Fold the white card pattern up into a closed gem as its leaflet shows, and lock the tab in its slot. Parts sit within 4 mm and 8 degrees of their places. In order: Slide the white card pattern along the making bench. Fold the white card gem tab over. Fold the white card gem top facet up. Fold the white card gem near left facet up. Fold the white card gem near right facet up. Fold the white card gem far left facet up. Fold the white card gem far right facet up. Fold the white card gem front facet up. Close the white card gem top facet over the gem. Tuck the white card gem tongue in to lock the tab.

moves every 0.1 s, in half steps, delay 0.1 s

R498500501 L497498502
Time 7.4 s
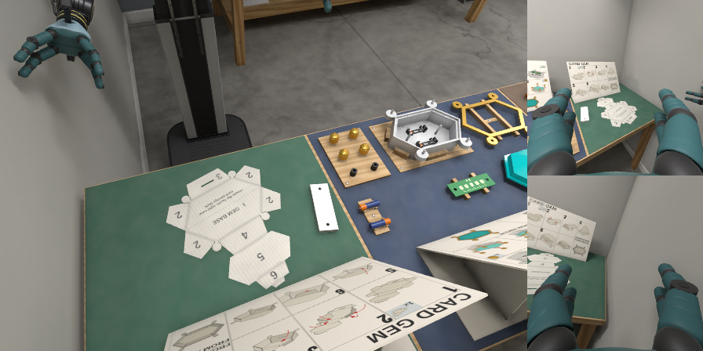C555 R403598386518507402409464480112t519434631i519566631m481566631r481434631e375588514 L524579432475507404404489525112t519566631i519434631m481434631r481566631e566520529

B502502499
B508506495
L500500500 B516512491
B525518486
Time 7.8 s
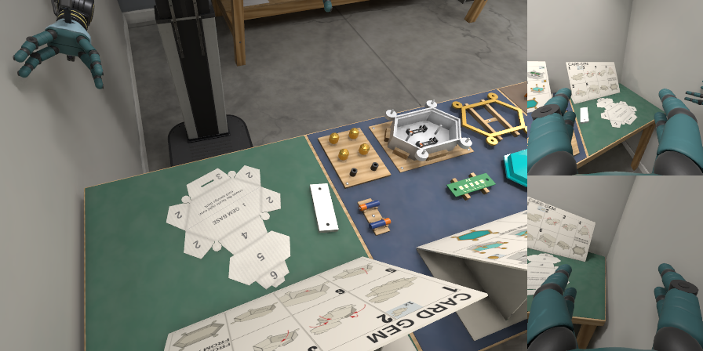C555 R403598386518507402409464481112t519434631i519566631m481566631r481434631e377588513 L524579430474507404404490526112t519566631i519434631m481434631r481566631e567520528

B533524482
B540529478
B546533475
B550537472
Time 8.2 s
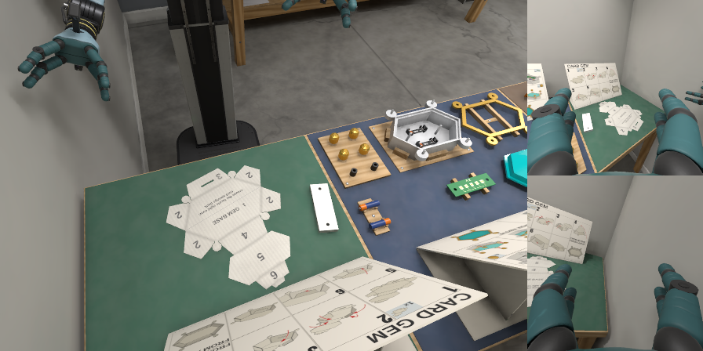C555 R410598376512507401408464486112t519434631i519566631m481566631r481434631e389588506 L534579414468507405405489531112t519566631i519434631m481434631r481566631e579520511

B554539470
B556540468
B558541468
B557541468
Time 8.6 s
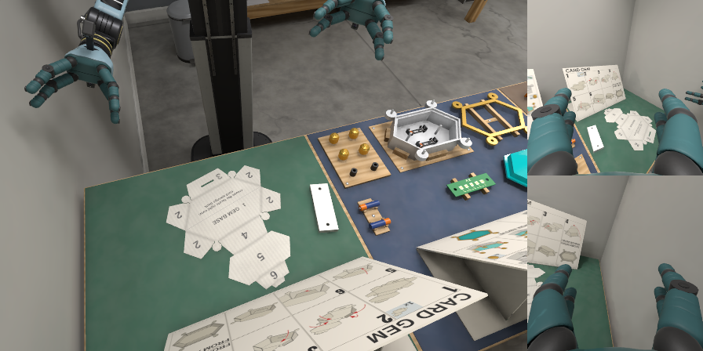C555 R419598360503507400407464494112t519434631i519566631m481566631r481434631e409588493 L546579387460507409409489539112t519566631i519434631m481434631r481566631e599520481

B556540469
B552538471
B548535474
B543531476
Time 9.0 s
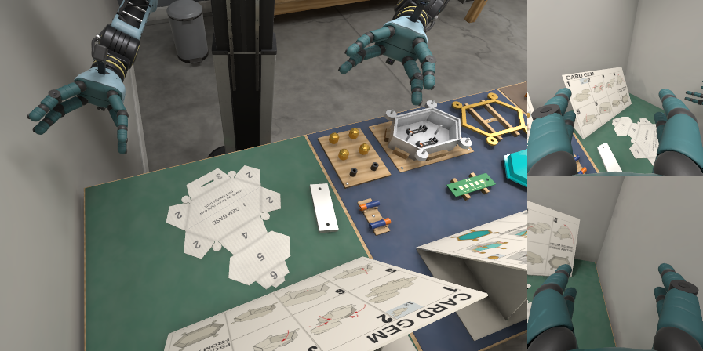C555 R427599344494507400407464503112t519434631i519566631m481566631r481434631e428588477 L555580359452507412412489547112t519566631i519434631m481434631r481566631e617520448

B536526480
B529521484
B521515488
B513509493
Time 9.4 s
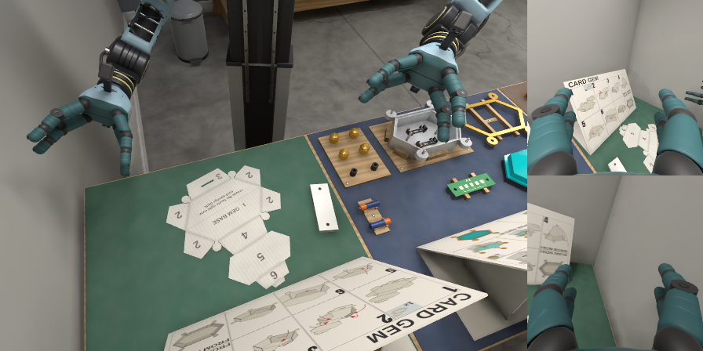C555 R431599333489507401407464508112t519434631i519566631m481566631r481434631e441588465 L560580342447507415415489552112t519566631i519434631m481434631r481566631e627520425

hold
hold
hold
hold
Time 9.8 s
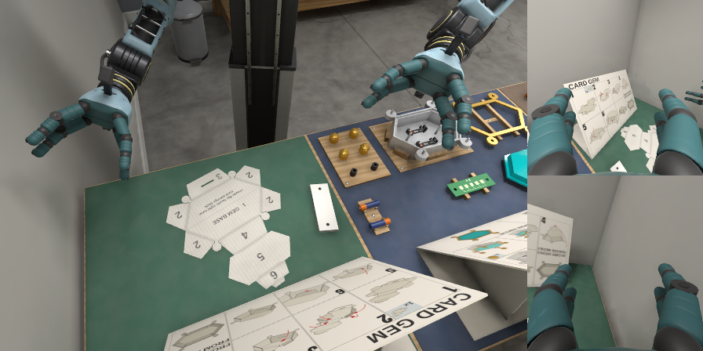C555 R431598332488507401407464509112t519434631i519566631m481566631r481434631e443588463 L560579340447507416416489552112t519566631i519434631m481434631r481566631e629520420

hold
R510500494503498498500 L514524476498498485500t500498500i500503500m500503500r500497500
R520500495510498497500 L524544457497498470500t500488500i500512500m500512500r500488500
R528500496511498496500 L524560445494498457500t500488500i500512500m500512500r500488500
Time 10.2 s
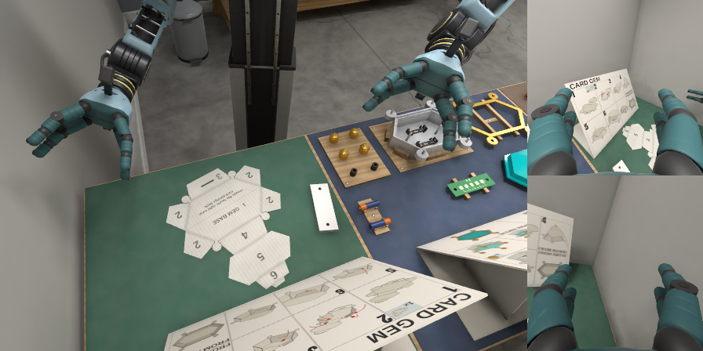C555 R432598332488508401407464508112t519434631i519566631m481566631r481434631e443588462 L561580339447508415415491552112t519566631i519435631m481435631r481565631e629521420

R530500497513496495500 L517564445495502455500t500489500i500511500m500511500r500489500
R530500497513496495500 L505568447497506454500t500489500i500511500m500511500r500489500
R529500495513496495500 L496568447499510453500t500489500i500511500m500511500r500489500
R529500495513496495500 L482564448499514453500t500489500i500511500m500511500r500489500
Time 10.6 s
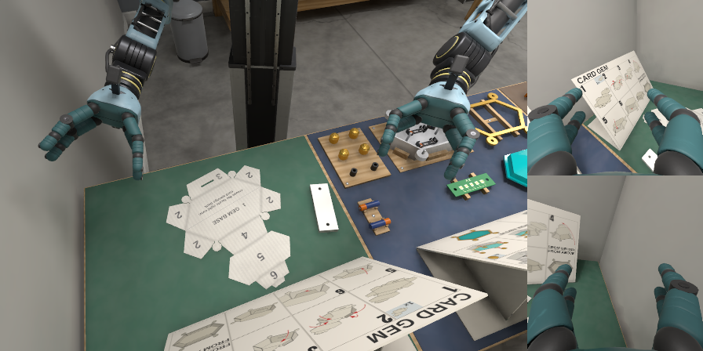C555 R437599331491516402406466504112t519434631i519566631m481566631r481434631e440588461 L564592328450519416417516553082t519548631i519450631m481450631r481550631e629532421

R529500498513496495500 L473560451498518455500t500489500i500511500m500511500r500489500
R530500500513496495500 L461554455497524458500t500489500i500511500m500511500r500489500
R528500500513496495500 L453550457498526460500t500489500i500511500m500511500r500489500
R528500500512496493500 L446544461497530463500t500488500i500512500m500512500r500488500e462576473
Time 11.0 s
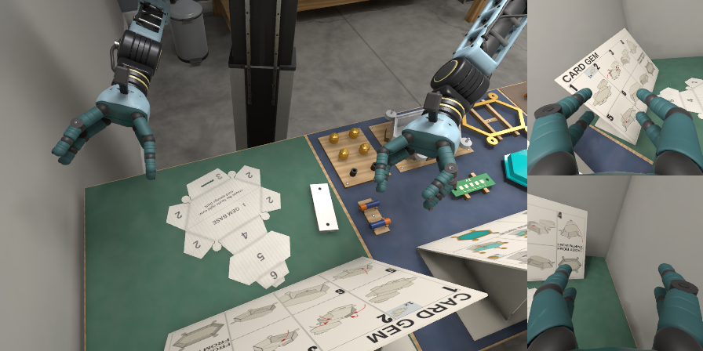C555 R443599330493524403405468499112t519434631i519566631m481566631r481434631e438589460 L560603319447531421430536561055t519534631i519463632m481463632r481537632e625548420

R528498500512496493500 L441536464497534465500t500488500i500512500m500512500r500488500
R528498500512496493500e484504484 L435526470496536468500t500494500i500512500m500512500r500488500
R527498503513496495500 L432520474495538471500t500495499i500506499m500506499r500494499
R527498503513496495500 L433516478493538472500t500497499i500504499m500504499r500496499
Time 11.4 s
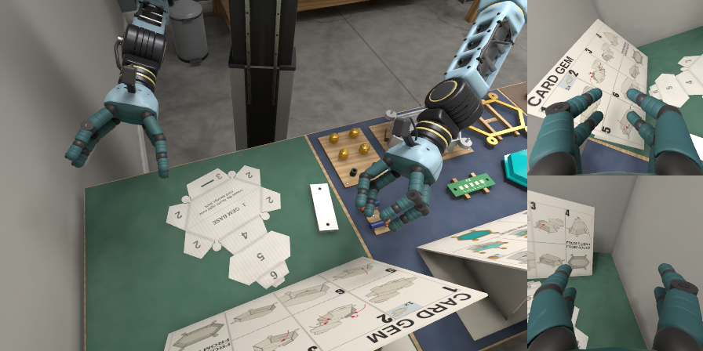C555 R448599330496531405404472495112t519434631i519566631m481566631r481434631e436590457 L549609313440541431451549572030t519523631i519477632m481477632r481523632e619560415

R529498502513496495500 L434510480493538474500t500492498i500509497m500509497r500491497
R529496502513496495500 L435506482491538475500t500498499i500504499m500504499r500496499
R530496504513496495500 L434500484489540476500t500496499i500509498m500509498r500491498
R530498504513496495500 L433496487489540476500t500503501i500497501m500497501r500503501
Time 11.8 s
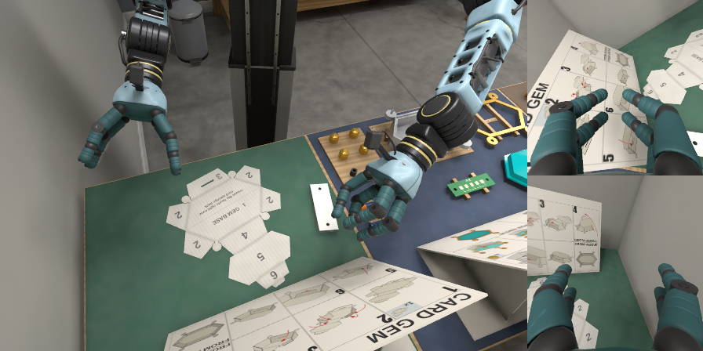C555 R453599330498539408404475491112t519434631i519566631m481566631r481434631e436590455 L538612309433548443476559577018t519517630i519483630m481483630r481517630e612566407

R530496504513496495500 L435492491487540477500
R530496504513496495500 L438490491488540479500
R529496507513496495500 L441488492488542479500
R529496507512496493500 L442486494487542480500
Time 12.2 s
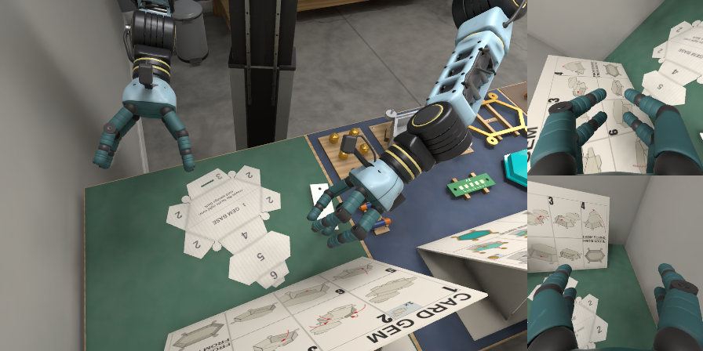C555 R458599331501546411403478487112t519434631i519566631m481566631r481434631e437591452 L528611307427553456502565576023t519520631i519480631m481480631r481520631e605568398

R532496507512496493500 L443482497487542480500
R532494507513496495500e506506478 L446480498485540481500
R532494507513496495500 L449478499485540481500
R532494507513496495500 L452476500486540483500
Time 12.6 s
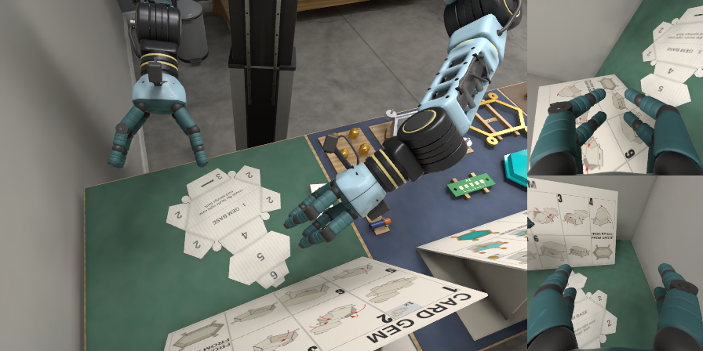C555 R463598331505552415403482484112t519434631i519566631m481566631r481434631e439592449 L518608307425559470528569567024t519520631i519480631m481480631r481520631e599568390

R530494508513496495500 L453474501486542483500
R530494508513496495500 L455472502486542483500
R530492508513496495500 L458470503484542484500
R530492508513496495500 L462468505484540484500
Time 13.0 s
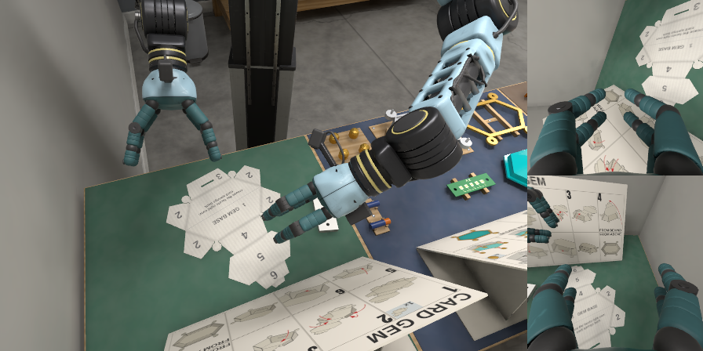C555 R469598333508558419403486481112t519434631i519566631m481566631r481434631e441593446 L510605306425564483549570551024t519520631i519480631m481480631r481520631e592565382

R531492510512496493500 L463466507484542484500
R531494510513496495500 L464464506484542484500
R531492510513496495500 L467464507484542484500
R531492510513496495500 L471462505484540484500
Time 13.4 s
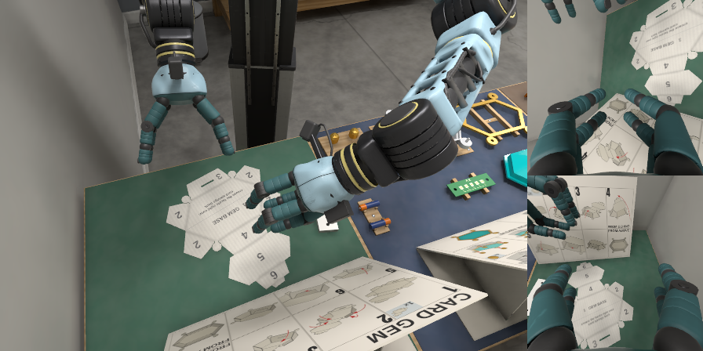C555 R474597334511564424403491478112t519434631i519566631m481566631r481434631e445593443 L505599307429570495566569531024t519520631i519480631m481480631r481520631e586561376

R532490512513496495500 L473462506484542484500
R532490512513496495500 L474460507484542484500
R532490512513496495500 L477458508484542484500
R532490512512496493500 L480454509482542485500
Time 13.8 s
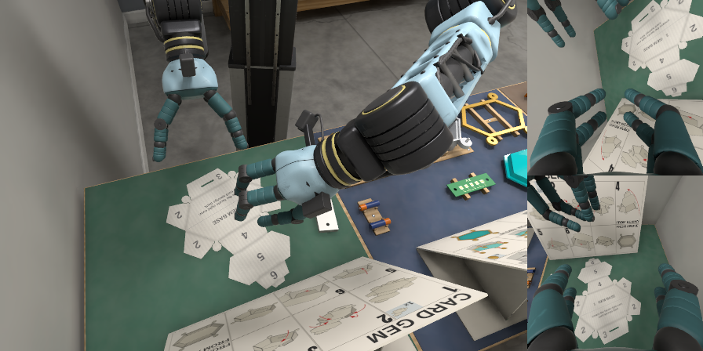C555 R479596336515569429403495475112t519434631i519566631m481566631r481434631e449594439 L500593308436576504576564507024t519520631i519480631m481480631r481520631e579556370

R530490513512498493500 L483456510485540485500
R521494509509498495500 L488468507490528490500
R510496506
hold
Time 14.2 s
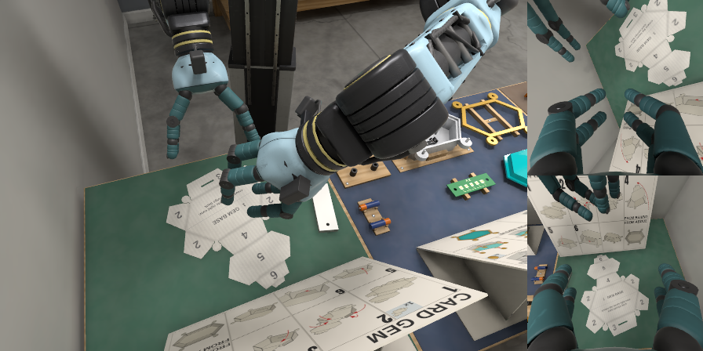C555 R484594337518573434404500474112t519434631i519566631m481566631r481434631e453593437 L498587309443581511580558486024t519520631i519480631m481480631r481520631e573550366

hold
L499498503
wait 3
R497500504 L498498505
hold
L498498505
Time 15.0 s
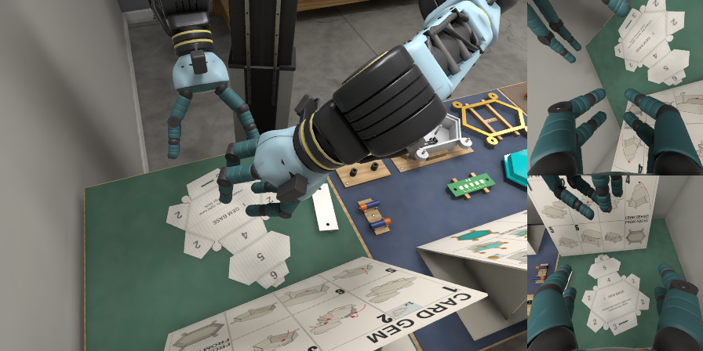C555 R484594337518573434404500473112t519434631i519566631m481566631r481434631e453593436 L497587309443582511580558485024t519520631i519480631m481480631r481520631e572549366

hold
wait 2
R499504503e496508493 L499504503e501498497
R499516503e496518493 L499514503e501510497
R499530503e497532495 L499530503e501526497
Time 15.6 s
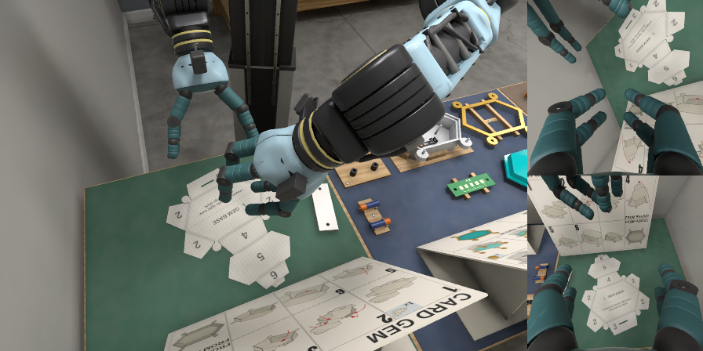C555 R484595338518573434404500473112t519434631i519566631m481566631r481434631e453593436 L497587309443582511580558485024t519520631i519480631m481480631r481520631e573549366

R501544502e500544496 L499542503e497542499
R501556502e499552498 L499556503e497554499
R499566503e497556504 L500566504e497560502
R499564503e499556503 L500564504e497560502
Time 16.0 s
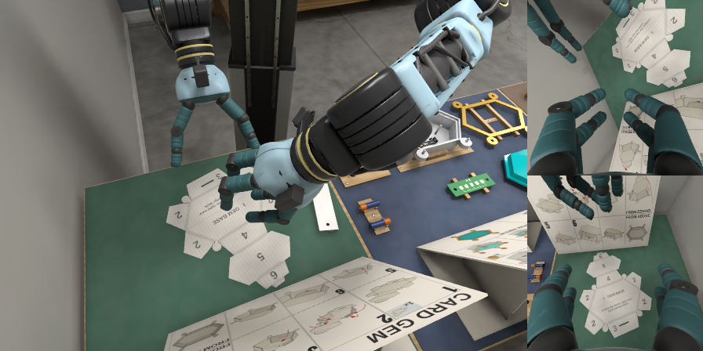C555 R484601338518573434404500473112t519434631i519566631m481566631r481434631e453600436 L497593309443582511580558485024t519520631i519480631m481480631r481520631e573555365

R499560503e500554500 L500558504e497556499
R499554503e501554497 L499554503e497554499
R499554503e501554497 L501554502e497554499
R499554503e501554497 L501554502e496554500
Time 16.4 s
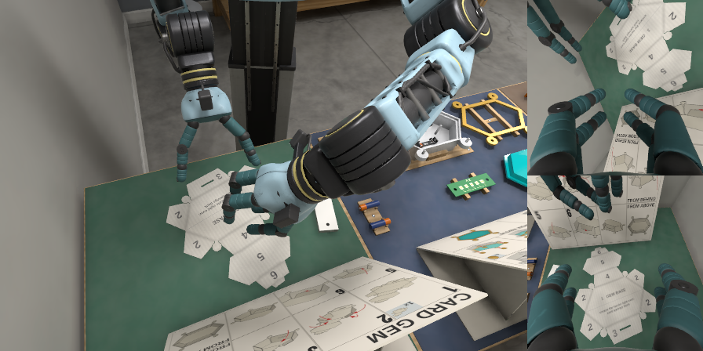C555 R484612338518573434404500473112t519434631i519566631m481566631r481434631e452609437 L497604309443582511580558485024t519520631i519480631m481480631r481520631e573565366

R499552503e500554496 L499550503e497552499
R499552503e502554495 L499550503e497552499
R499554503e500554496 L499554503e497554499
R499554503e501554497 L499554503e497554499
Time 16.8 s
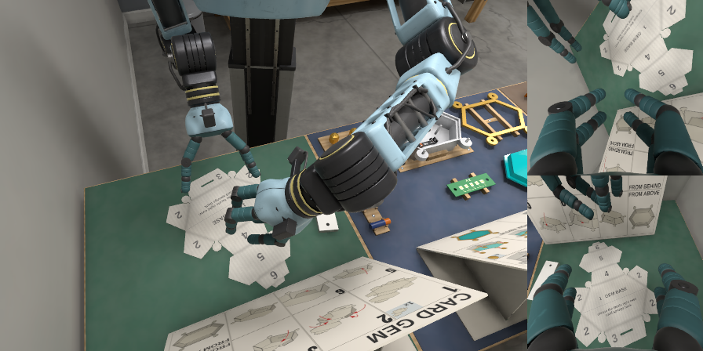C555 R484621338518573434404500473112t519434631i519566631m481566631r481434631e452618437 L497613309443582511580558485024t519520631i519480631m481480631r481520631e573574366

R499552503e502554495 L499552503e497554499
R501552502e502554495 L499552503e497554499
R501552502e502554495 L499552503e497554499
R501552502e503554496 L499552503e497554499
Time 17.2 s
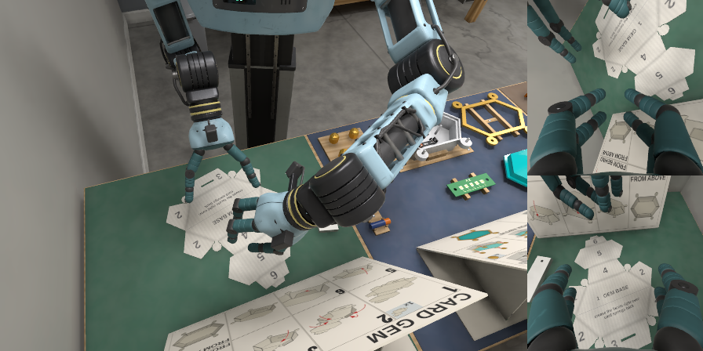C555 R484630338518573434404500473112t519434631i519566631m481566631r481434631e452627437 L497622309443582511580558485024t519520631i519480631m481480631r481520631e573583366

R499548503e502554495 L499548503e497552499
R499540503e504554491 L499540503e498548497
R499528503e504540491 L501526502e499534498
hold
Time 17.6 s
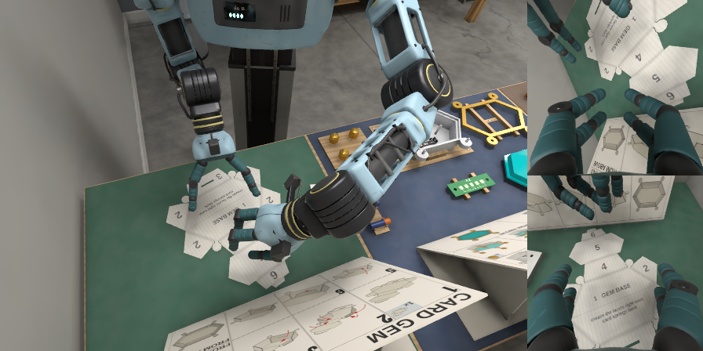C555 R484638338518573434404500473112t519434631i519566631m481566631r481434631e452637437 L497631309443582511580558485024t519520631i519480631m481480631r481520631e573592366

hold
hold
Rt500497499i500503499m500503499r500497499
Rt500486493i500514493m500514493r500486493 L499502503
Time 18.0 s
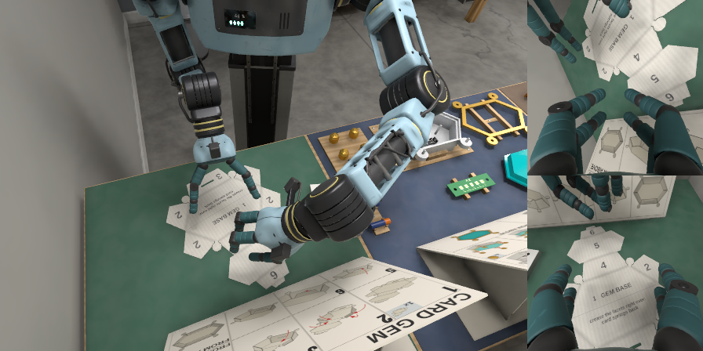C555 R484640338518573434404500473112t519434631i519566631m481566631r481434631e453639436 L497632309443582511580558485024t519520631i519480631m481480631r481520631e573594365

Rt500477486i500515492m500515492r500485492
Rt500479486i500515491m500515491r500485491
Ri500514490m500514490r500486490
Ri500511492m500511492r500489492
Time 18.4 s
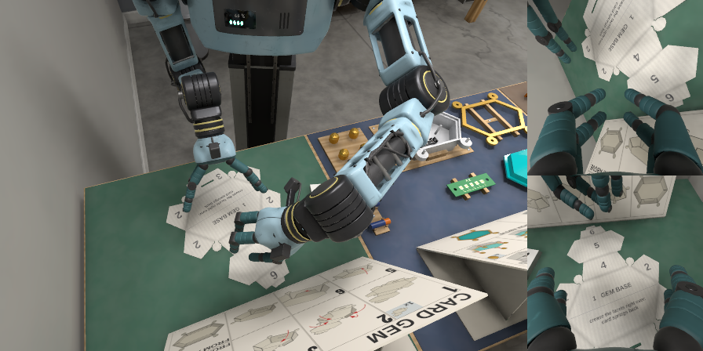C555 R484640338518573434404500473112t519413619i519579624m481579624r481421624e453639436 L497632309443582511580558485024t519520631i519480631m481480631r481520631e573594365

Ri500508494m500508494r500492494
Ri500505496m500505496r500495496
hold
hold
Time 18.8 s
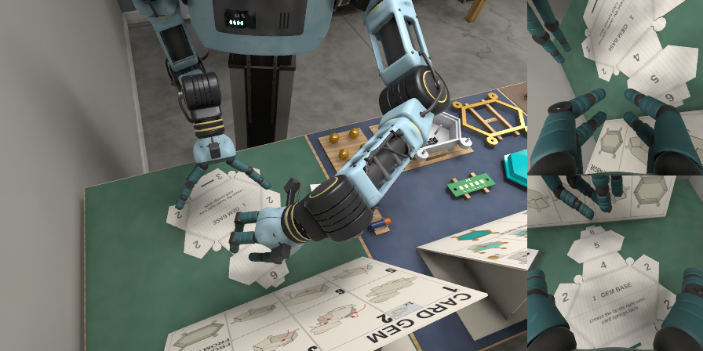C555 R484640338518573434404500473112t519409615i519591616m481591616r481409616e453639436 L497632309443582511580558485024t519520631i519480631m481480631r481520631e573595365

R499524503
R499548503
R499566503
R497568504
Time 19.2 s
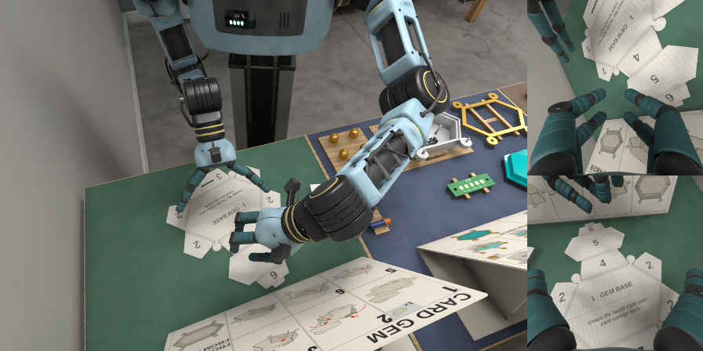C555 R484645338518573434404500473112t519409615i519592615m481592615r481408615e452639438 L497632309443582511580558485024t519520631i519480631m481480631r481520631e573595365

R497556504
R499542503
R501530502
R501524502
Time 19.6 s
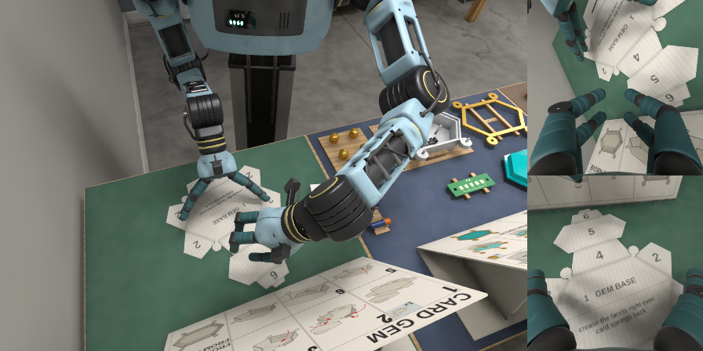C555 R484654338518573434404500473112t519409615i519592615m481592615r481408615e450639442 L497632309443582511580558485024t519520631i519480631m481480631r481520631e573595365

R499520503
R498516501
R498514501 L499498503
R499512503
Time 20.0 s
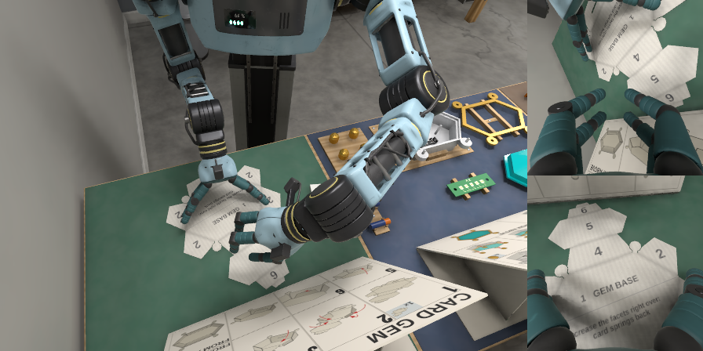C555 R484658338518573434404500473112t519409615i519592615m481592615r481408615e449639443 L497632309443582511580558485024t519520631i519480631m481480631r481520631e573595365

R499508503
hold
Rm500499502r500501502
Rm500497504r500503503
hold
